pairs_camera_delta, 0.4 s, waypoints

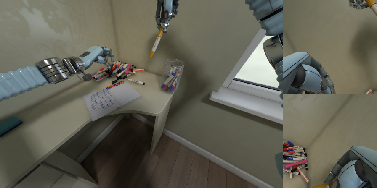R 88 -283 412, 3 75 66, -40 -60 69, 0, tips 16 68 128, 18 98 127, 7 69 66, -10 65 57, -22 63 50. L -164 -163 507, 28 31 91, -29 93 -23, 7, tips 17 -67 126, 17 -111 127, 6 -70 81, -9 -63 72, -20 -61 63. Camera 383, 0 -75 -66

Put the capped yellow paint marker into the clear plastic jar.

R: position x=+41 y=-8 z=-12 rotation rx=+7.2 ry=+5.3 rz=-4.1 thumb thumb_x=+2 thumb_y=+13 thumb_z=-4 index index_x=+2 index_y=-14 index_z=-5 middle middle_x=+0 middle_y=+0 middle_z=+0 ring ring_x=+0 ring_y=+0 ring_z=+0 little little_x=+0 little_y=+0 little_z=+0 | L: position x=+11 y=-14 z=+13 rotation rx=+6.2 ry=-0.9 rz=+15.5 grip=-1 thumb thumb_x=+0 thumb_y=+0 thumb_z=+0 index index_x=+0 index_y=+0 index_z=+0 middle middle_x=+1 middle_y=+1 middle_z=+0 ring ring_x=+0 ring_y=+0 ring_z=-1 little little_x=+1 little_y=+0 little_z=+0
